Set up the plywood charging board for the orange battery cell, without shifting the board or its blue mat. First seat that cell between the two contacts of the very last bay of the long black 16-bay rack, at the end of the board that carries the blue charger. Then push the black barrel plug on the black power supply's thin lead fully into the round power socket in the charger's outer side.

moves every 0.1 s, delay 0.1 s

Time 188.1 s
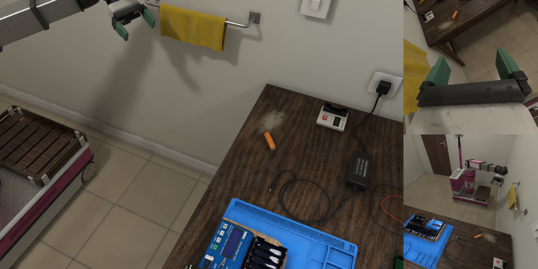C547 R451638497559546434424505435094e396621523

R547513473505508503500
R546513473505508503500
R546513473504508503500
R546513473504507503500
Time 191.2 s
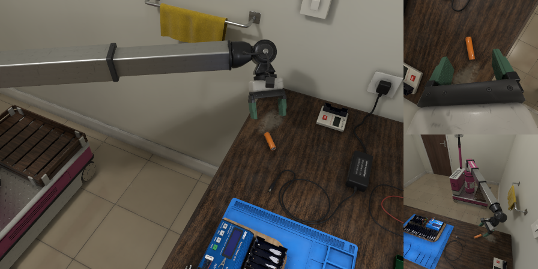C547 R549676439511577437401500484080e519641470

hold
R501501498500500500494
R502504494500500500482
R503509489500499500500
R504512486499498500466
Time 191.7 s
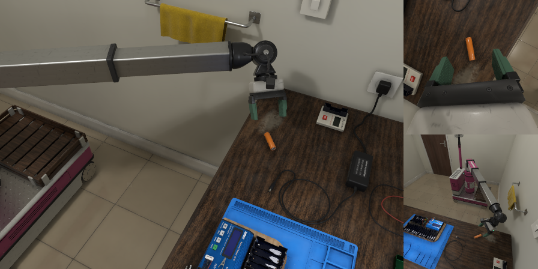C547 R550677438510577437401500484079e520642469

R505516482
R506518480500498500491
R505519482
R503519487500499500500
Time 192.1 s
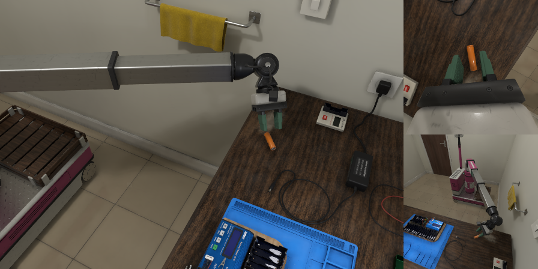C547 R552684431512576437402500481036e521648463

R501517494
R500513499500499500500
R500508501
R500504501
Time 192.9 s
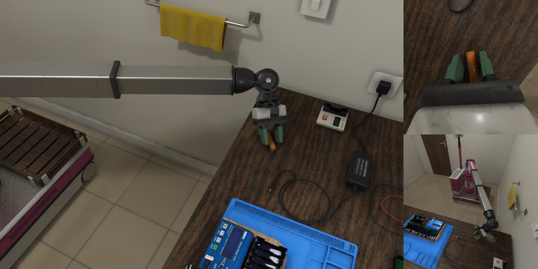C547 R553693427513577437402500480036e522656459

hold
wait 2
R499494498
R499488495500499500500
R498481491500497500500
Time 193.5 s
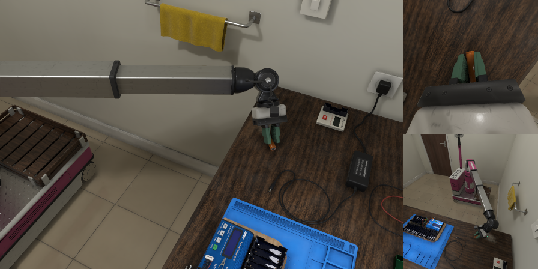C547 R553693427513577437402500480017e522656459

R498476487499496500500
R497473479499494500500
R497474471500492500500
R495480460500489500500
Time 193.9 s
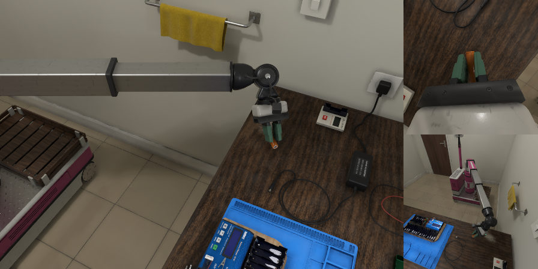C547 R552684420517576438404499473017e518646450

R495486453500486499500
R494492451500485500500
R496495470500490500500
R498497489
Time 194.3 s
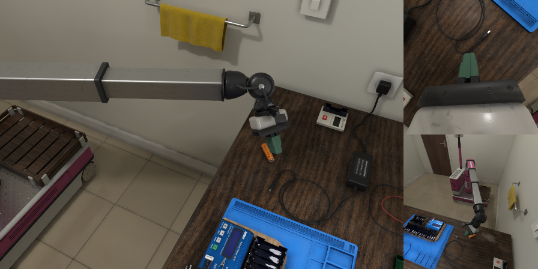C547 R550679403527577442409500457000e512643436

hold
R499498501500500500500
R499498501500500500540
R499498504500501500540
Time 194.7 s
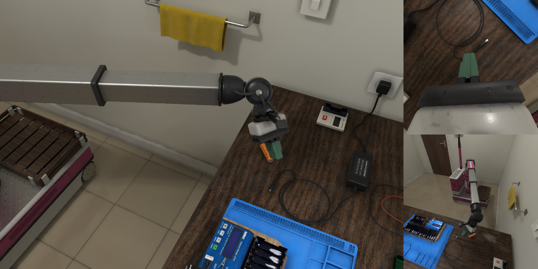C547 R550679400529577443411499454000e511643432

R499499509500503500540
R498499516500506500513
R497499521500508500500
R496499527500510500500
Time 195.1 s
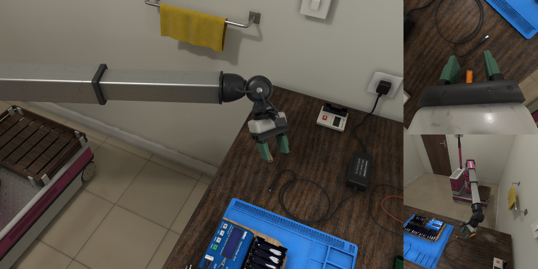C547 R550679403527577442409499458050e512643436

R495500530500511500500
R495500528499511500500
R496499524499509499500
R497499517500507499500
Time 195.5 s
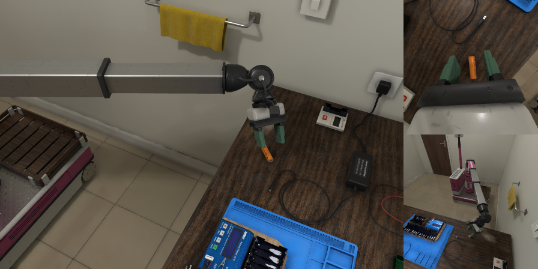C547 R548680414518577438404499472050e514644447

R498498512500504500500
R499498506500502500500
hold
hold
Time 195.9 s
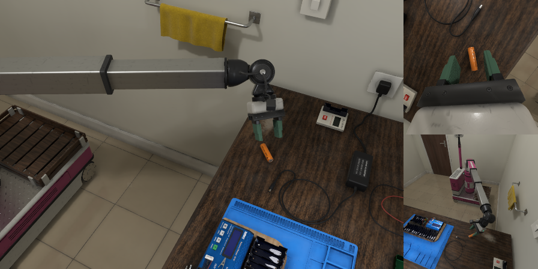C547 R547680419514576437402500478050e516644452

R500502499500500500496
R501506497500499500486
R502511494500498500500
R502514492500498500494
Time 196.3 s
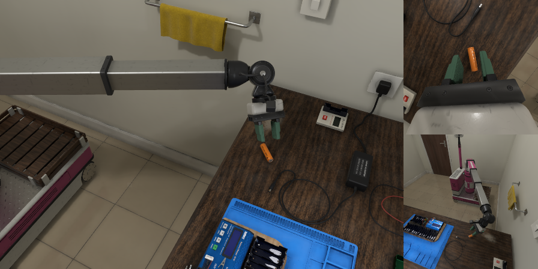C547 R548681419514576437402500478036e516646452

R502517492500498500500
R502519494500498501500
R501517497
R500513500500499500500
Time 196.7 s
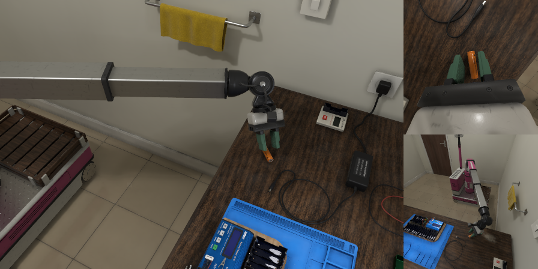C547 R549689416515577438403499475030e516652449

R499507501
R499503501
hold
R500499500500500500470
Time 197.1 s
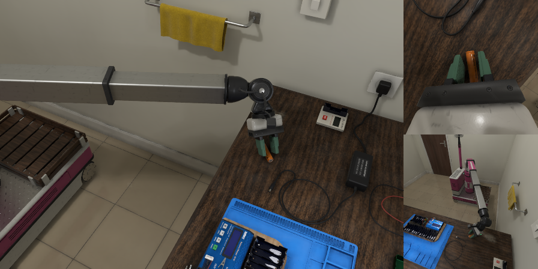C547 R549693416516577438403499474030e516656448

hold
hold
hold
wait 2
R499494498500499500500
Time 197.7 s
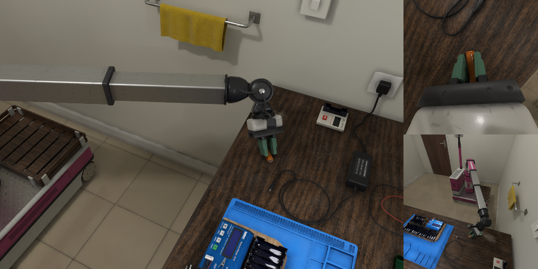C547 R549693415516577438403499474017e516656448

R499488496500498500500
R498481492500497500500
R498476489500496500500
R498473480500493500500
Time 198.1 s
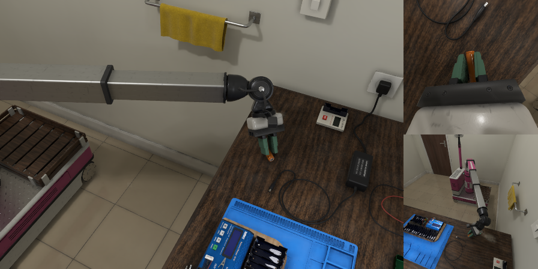C547 R548689413518577438404499471017e515653447

R498474472500490500500
R497480461500487500500
R496486453500485499500
R496491448500484499500
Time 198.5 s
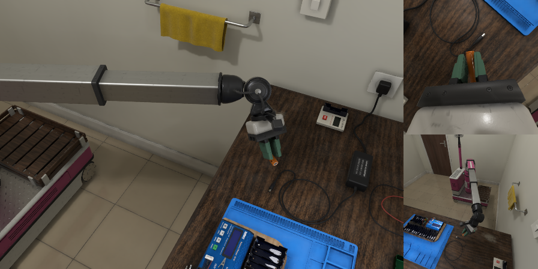C547 R548680400526577442409499457017e511645435

R496492448500484500500
R496492449500483500500
R495492449500483500500
R495494449500484499500
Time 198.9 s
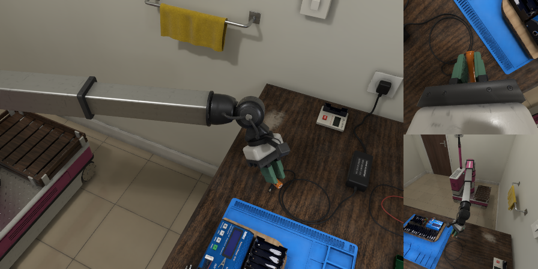C547 R546678379540577450422500437017e504642412

R495495449500484499500
R495498449500485500500
R495500450499486500500
R496503456499488500500
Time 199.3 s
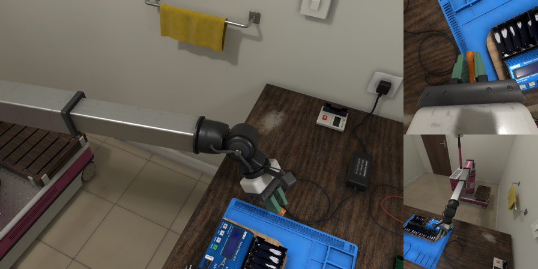C547 R544677355551577461439500420017e496641383

R496504463500490500500
R497503471500492500500
R497502477500493500500
R498500484500495500500
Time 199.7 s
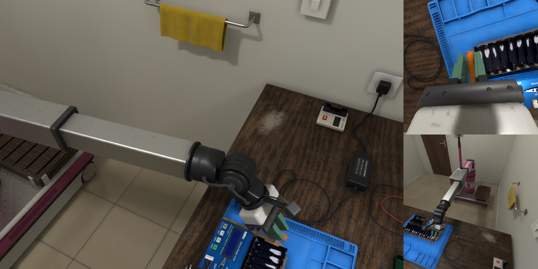C547 R543679342555577468450500413017e493643367

R498499490
R499498496500499500500
hold
hold
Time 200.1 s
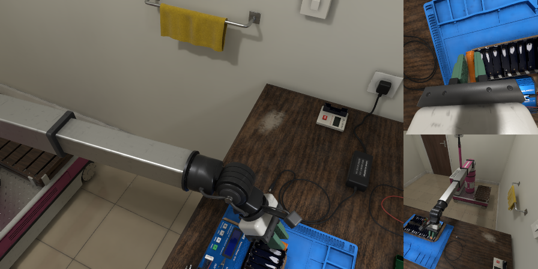C547 R542680339556577469452500412017e492644364

hold
R498501500
R497504500
R497505500499500499500
R498504501
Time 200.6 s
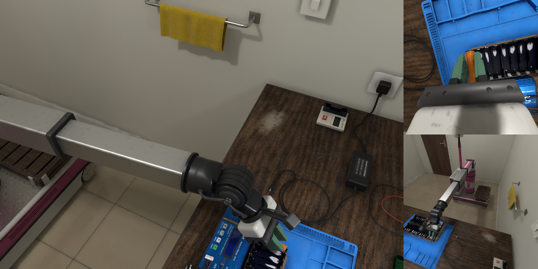C547 R542681339556577469452500412017e492645364

R498504501
R499504501500500500507
R499504500
R500505500
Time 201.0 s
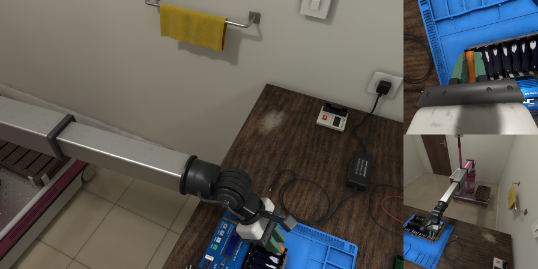C547 R541684339556576469452500412017e491648364

R500504501
R499504501
R499504501
R499504501
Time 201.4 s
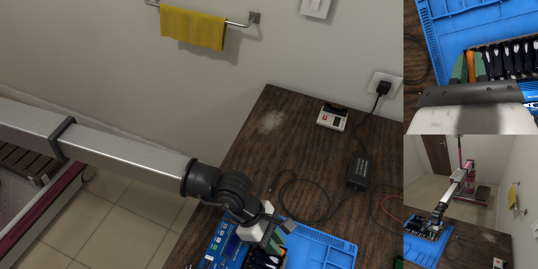C547 R542686338557576469452500412018e491650364

hold
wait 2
R500498501500500500500
hold
hold
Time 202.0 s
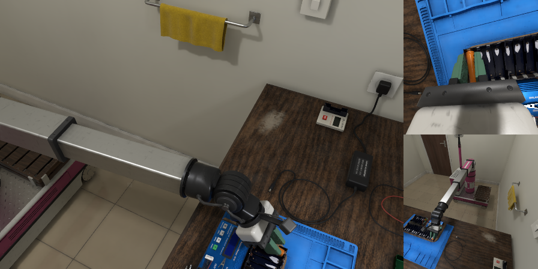C547 R542686339557576469452500412018e491650364

hold
R499498501
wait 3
R500498501500500500510
R500498501500500500508
hold
hold
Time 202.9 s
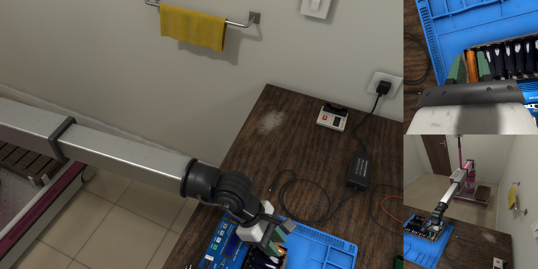C547 R542687339557576469453500412028e491650364

R499496501
R499494500
R499491500
R499489500
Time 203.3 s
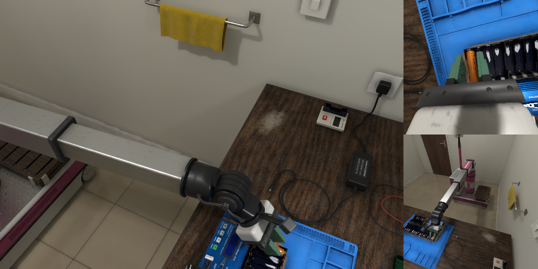C547 R542686339557576469452500412026e491650364

R499490501
R499493501
hold
R500497500500501500475
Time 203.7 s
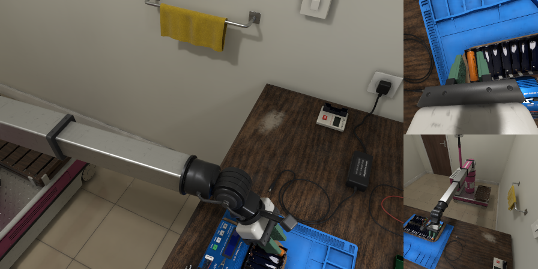C547 R541683339557576469452500412026e491647364

hold
hold
hold
R499498501
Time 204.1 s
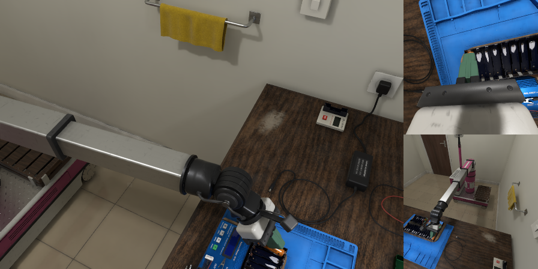C547 R542683338556576469452500412000e491647364

R499501501
R500503501
R500505501
R500507501
R500508501
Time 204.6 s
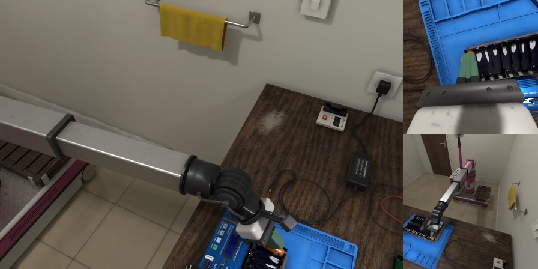C547 R541684339557576469452500412000e491648364

R500508501
hold
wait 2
R500498500500501500500
R500493500499504500500
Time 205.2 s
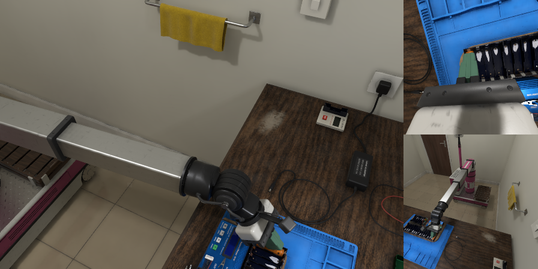C547 R541685339557576469452500412000e491649364

R501487501499507500500
R501484505499509500510
R501486510498512499506
R501489515497514499507
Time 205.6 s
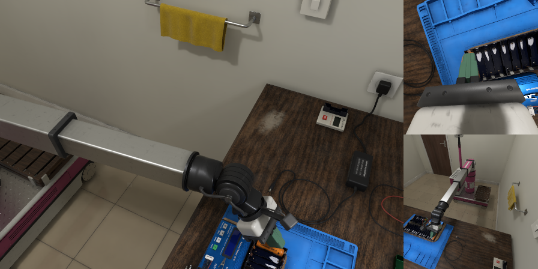C547 R542682339554576464445499417000e493646367

R503491519497517499500
R503492520497519499507
R503494522497520499500
R503495523497519500511
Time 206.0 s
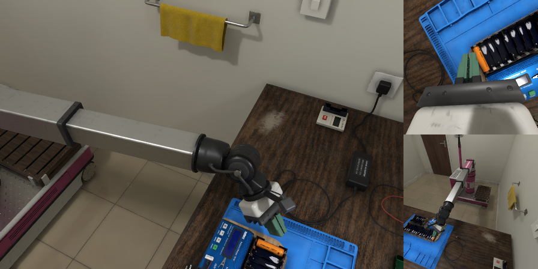C547 R543679345545574449427497432002e498644379

R503497523497519500500
R503498523497520499504
R502498522497520499500
R503498523498520499505
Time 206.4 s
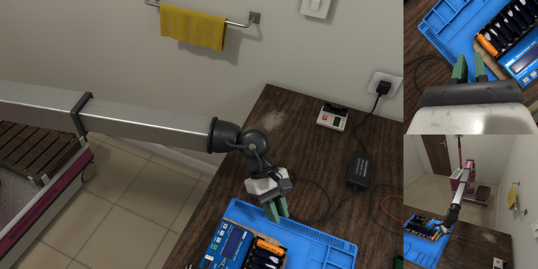C547 R544678354529571436411495454017e506645393

R503498523497519500500
R503499524497519500504
R502499524497520499500
R502499523497520499504
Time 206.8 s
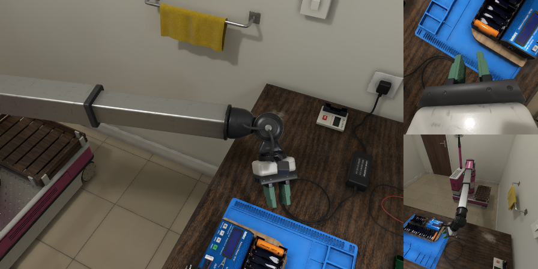C547 R545678364511569428402495480026e516646405

R502499525497520499500
R502499524497519500503
R502500524498519500500
R503501524498519499500
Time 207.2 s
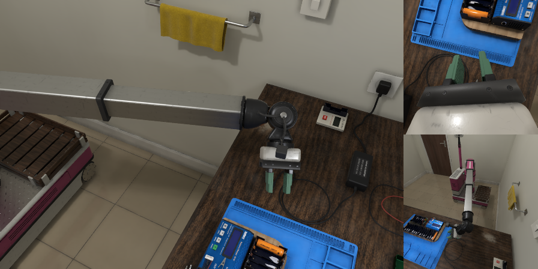C547 R546679373491565425400496508033e526648415

R502503524497520499500
R502504523497519500500
R502504521498517500500
R502502518498514499503
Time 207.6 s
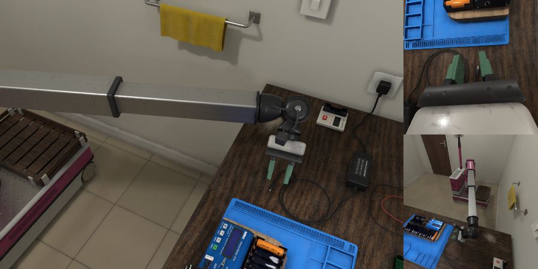C547 R548680382471563428406498535033e537651422

R501501515498512499500
R500501512499510500500
R500500508499507500500
R500499505500504500500
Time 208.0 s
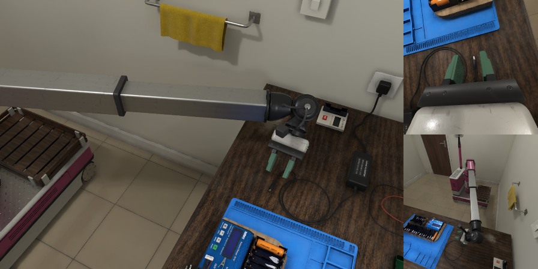C547 R548682389459561432414499551036e543653426

hold
hold
hold
hold
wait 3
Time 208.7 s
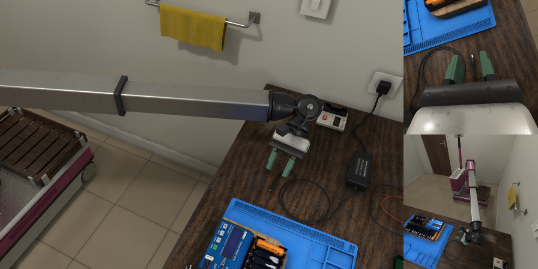C547 R548682390457562434416499554036e545653426

R498503498499501500495
R496509496499501500486
R495515493500501499500
R495518493500501499500
R496518495
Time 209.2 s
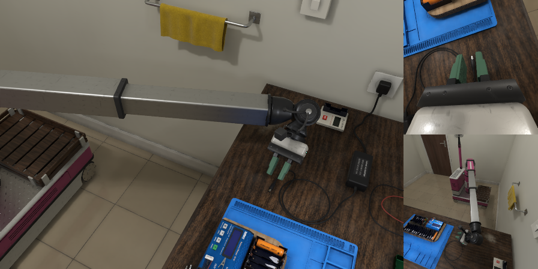C547 R547686388456561434417500555022e544656425

R498516498
R499509500
R499504501
R499500501
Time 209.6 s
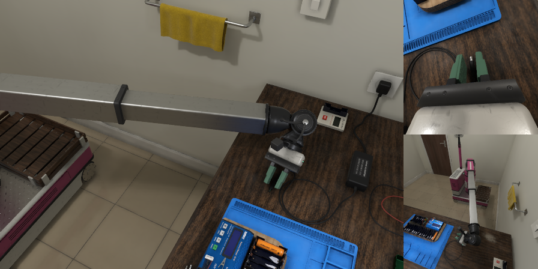C547 R546693386456561434417500556022e543663423

R499499501500500500478
hold
hold
hold
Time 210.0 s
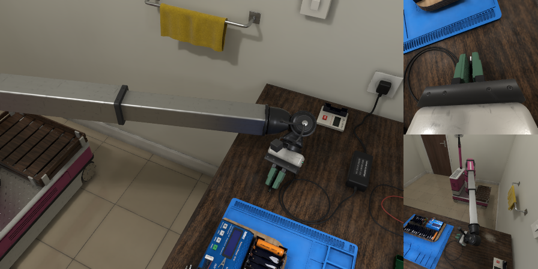C547 R546694386456561434417500556010e543664423

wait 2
R499492499
R498486498
R495479495500498500500
R492477491500497500500
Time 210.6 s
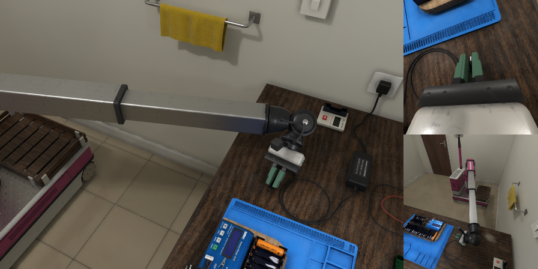C547 R546691386456561434417500556010e543661423

R484481481500496500500
R477489471500495500500
R471495464500494500500
R469498461500495500500
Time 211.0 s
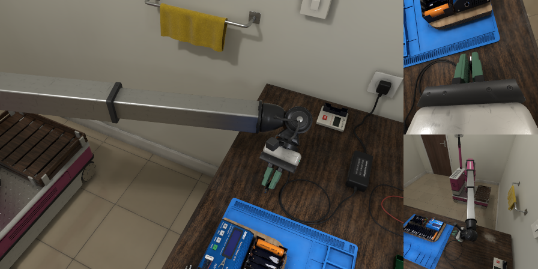C547 R539685377460562432413500550010e532655414

R471500464499496500500
R476500468499496500500
R483500474
R488500480
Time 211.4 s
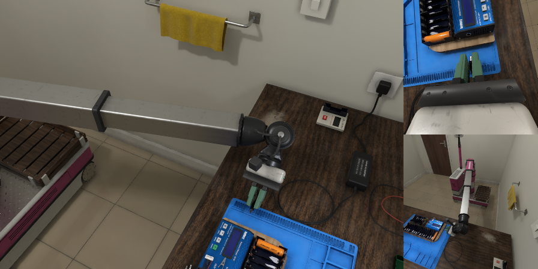C547 R529685364464561429411500545010e522656405

R493500486
R495499491
hold
hold
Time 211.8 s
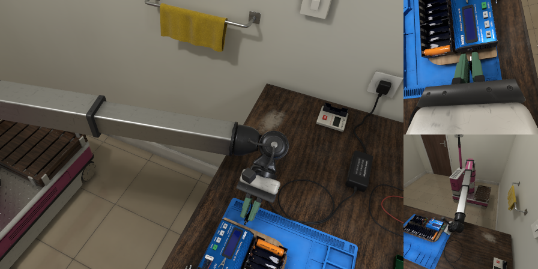C547 R525686357465561429411500545010e518657398

hold
R499498501
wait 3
R500498502
hold
hold
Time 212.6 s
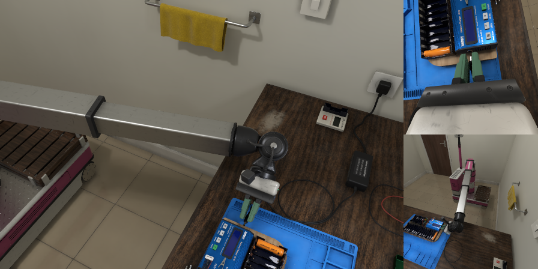C547 R525686357465561429410500545010e518657398

hold
R498498497
R497498493
R496498493
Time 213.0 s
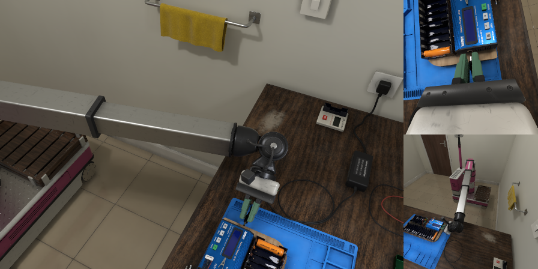C547 R525686356465561429411500545010e518657397

R497498495
R498498497
R498498498
hold
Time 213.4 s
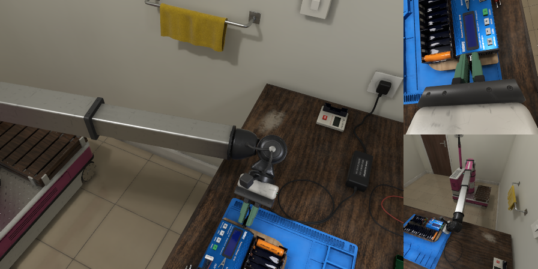C547 R524686354465561429410500545010e517657396

R499499500
R499499499500500500500
R499500499
R499499500
R499498500
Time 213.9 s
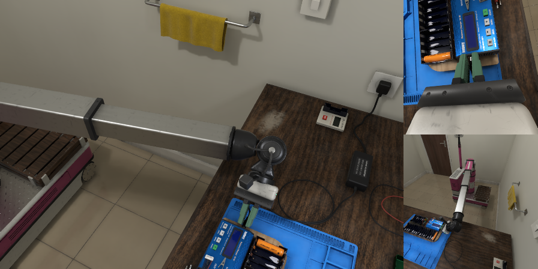C547 R524687354465561429410500545010e517657395

hold
hold
R499498500
hold
R499498499
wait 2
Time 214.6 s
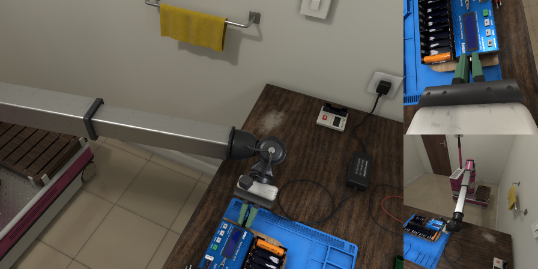C547 R524687353465561429410500544010e517657395

hold
R498498498
R497498496
R497499495
R497499495
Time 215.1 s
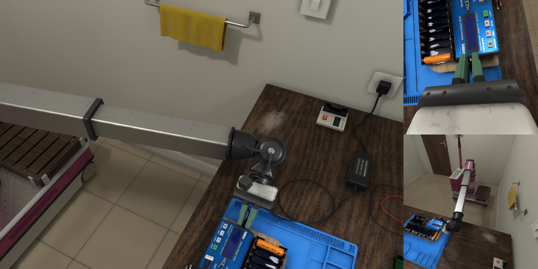C547 R523686353465562429410500544010e516657394

R497500494
R496500494
R496500493
hold
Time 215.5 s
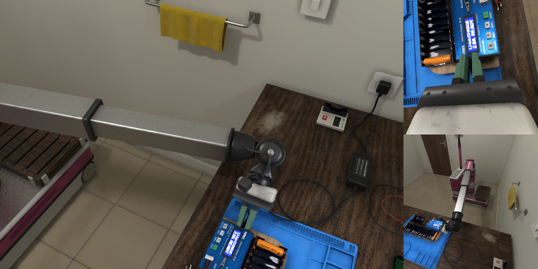C547 R523687352465562429410500544010e516657394

R497499495
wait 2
R498498497
R498497499
hold
R498497499499500500515
hold
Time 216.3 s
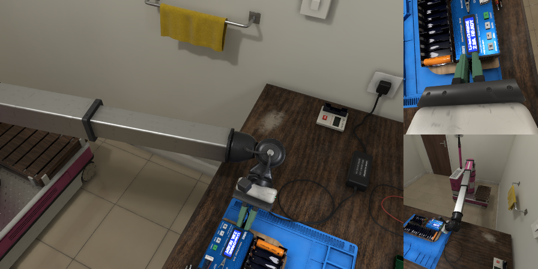C547 R523687352465562430410500544010e516657393

hold
hold
R499498500499500500503
R500494501
